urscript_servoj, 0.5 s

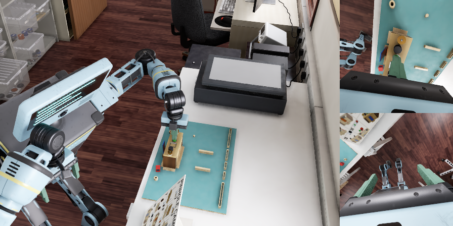R joints 140 31 -59 119 -55 115 -80, 338 -135 334, 0 0 -100, 0 -100 0, 110. L joints 85 99 -48 129 -84 88 -32, 347 444 119, 1 0 -100, 90 44 1, 0. Torso joints 301. Base. Camera 1047 -508 1257, -46 61 -65, 79 62 1
servoj([2.4460, 0.5480, -1.0214, 2.0816, -0.9638, 2.0138, -1.3968]) # right
rq_move(0) # right
servoj([1.4764, 1.7257, -0.8403, 2.2547, -1.4688, 1.5431, -0.5503]) # left
rq_move(255) # left
set_torso([0.301])
set_base([0.000, 0.000, 0.0000])

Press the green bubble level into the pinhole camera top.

servoj([2.4470, 0.5397, -1.0255, 2.0714, -0.9683, 2.0160, -1.3992]) # right
servoj([1.4458, 1.7196, -0.8782, 2.2477, -1.5029, 1.4958, -0.5565]) # left
set_base([0.000, 0.000, -0.0001])
